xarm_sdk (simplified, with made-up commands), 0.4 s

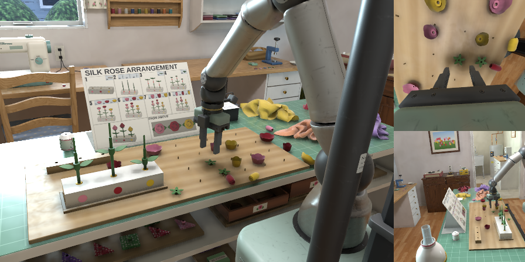R 447 96 79, 0 1 -100, -96 -29 0, 48. Camera -359 564 526, 82 -43 -39, -45 -89 3
arm.set_servo_cartesian([446.9, 95.9, 79.5, -180.0, 0.7, -73.2])
arm.set_gripper_position(374)

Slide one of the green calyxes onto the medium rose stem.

arm.set_servo_cartesian([447.9, 87.4, 59.2, -180.0, 0.2, -72.2])
